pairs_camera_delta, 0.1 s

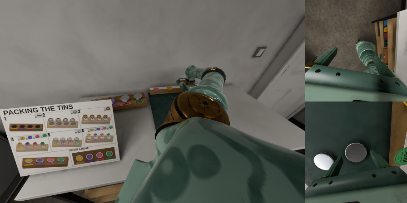R 274 -43 837, 0 77 64, -16 -63 76, 84. L -393 332 -80, 0 78 63, 34 -59 73, 110. Base. Head -70 39. Camera 537, 0 -78 -63

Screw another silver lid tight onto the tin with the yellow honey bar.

R: position x=+0 y=+13 z=+10 rotation rx=+0.1 ry=+0.0 rz=+0.0 | L: position x=+0 y=+0 z=+0 | base forward=+0 left=+0 turn_left=+0.0 | head pan=+0.1 tilt=+0.0
